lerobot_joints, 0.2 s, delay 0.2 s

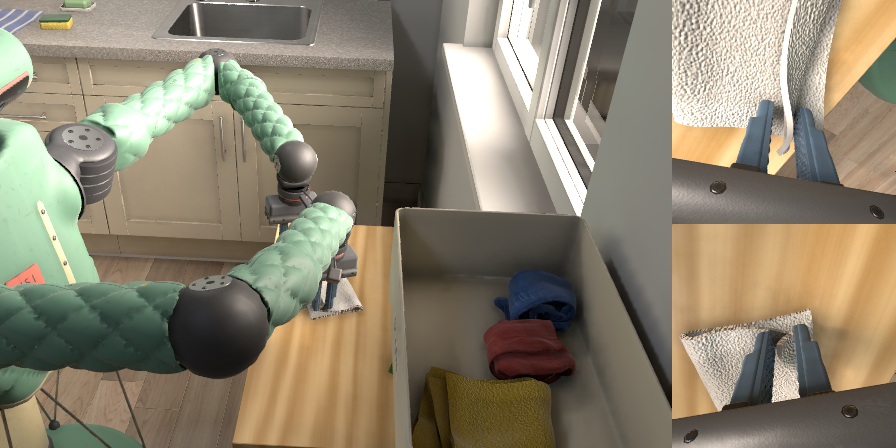R joints 105 2 -106 101 -74 74 147, 583 254 29, -6 -4 -100, -79 -61 7, 18. L joints 72 90 -73 140 92 -89 -4, 453 419 28, -6 -4 -100, -81 -58 7, 18. Torso joints 464. Camera 897 -751 933, -23 79 -56, 96 29 3
{"right_j1.pos": 105.1, "right_j2.pos": 1.7, "right_j3.pos": -105.8, "right_j4.pos": 100.9, "right_j5.pos": -74.1, "right_j6.pos": 74.3, "right_j7.pos": 146.6, "right_grip.pos": 16, "left_j1.pos": 71.7, "left_j2.pos": 89.6, "left_j3.pos": -73.4, "left_j4.pos": 139.9, "left_j5.pos": 92.2, "left_j6.pos": -89.1, "left_j7.pos": -4.0, "left_grip.pos": 17, "t1.pos": 463.5}

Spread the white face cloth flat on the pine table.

{"right_j1.pos": 105.8, "right_j2.pos": 2.2, "right_j3.pos": -105.2, "right_j4.pos": 101.8, "right_j5.pos": -73.4, "right_j6.pos": 74.8, "right_j7.pos": 146.9, "right_grip.pos": 32, "left_j1.pos": 72.4, "left_j2.pos": 89.7, "left_j3.pos": -72.4, "left_j4.pos": 140.8, "left_j5.pos": 93.6, "left_j6.pos": -90.4, "left_j7.pos": -3.1, "left_grip.pos": 32, "t1.pos": 463.6}
